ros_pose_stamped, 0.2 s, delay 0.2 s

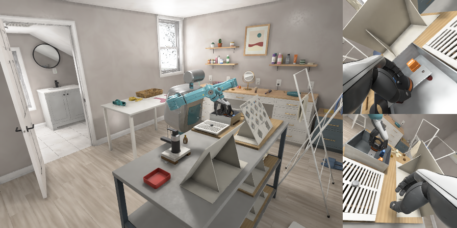R 550 -210 193, 0 0 -100, 40 92 0, 27, tips 15 26 125, 21 68 126, 5 68 126. L 443 95 96, -1 0 -100, -100 -3 1, 38, tips 15 -19 124, 21 -72 125, 4 -72 125. Base. Camera 1250 -1461 665, -66 68 -32, 73 69 -4
right_pose: {position: {x: 0.5505, y: -0.2099, z: 0.1928}, orientation: {x: -0.206, y: -0.979, z: 0.000, w: 0.001}}
right_gripper: {position: 0.0273}
right_thumb: {thumb_x: 0.0153, thumb_y: 0.0257, thumb_z: 0.1248}
right_index: {index_x: 0.0213, index_y: 0.0678, index_z: 0.1256}
right_middle: {middle_x: 0.0045, middle_y: 0.0683, middle_z: 0.1259}
left_pose: {position: {x: 0.4431, y: 0.0949, z: 0.0958}, orientation: {x: 0.719, y: -0.695, z: -0.003, w: 0.001}}
left_gripper: {position: 0.0382}
left_thumb: {thumb_x: 0.0148, thumb_y: -0.0188, thumb_z: 0.1243}
left_index: {index_x: 0.0212, index_y: -0.0718, index_z: 0.1252}
left_middle: {middle_x: 0.0036, middle_y: -0.0723, middle_z: 0.1253}
base: {forward: 0.0000, left: 0.0000, turn_left: 0.000}

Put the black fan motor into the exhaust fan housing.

right_pose: {position: {x: 0.5500, y: -0.2099, z: 0.1926}, orientation: {x: -0.206, y: -0.979, z: 0.000, w: 0.001}}
right_thumb: {thumb_x: 0.0152, thumb_y: 0.0258, thumb_z: 0.1248}
right_index: {index_x: 0.0213, index_y: 0.0670, index_z: 0.1256}
right_middle: {middle_x: 0.0045, middle_y: 0.0686, middle_z: 0.1258}
left_pose: {position: {x: 0.4437, y: 0.0949, z: 0.0923}, orientation: {x: 0.722, y: -0.692, z: -0.006, w: 0.004}}
left_gripper: {position: 0.0236}
left_thumb: {thumb_x: 0.0169, thumb_y: -0.0448, thumb_z: 0.1174}
left_index: {index_x: 0.0208, index_y: -0.0554, index_z: 0.1213}
left_middle: {middle_x: 0.0040, middle_y: -0.0626, middle_z: 0.1224}
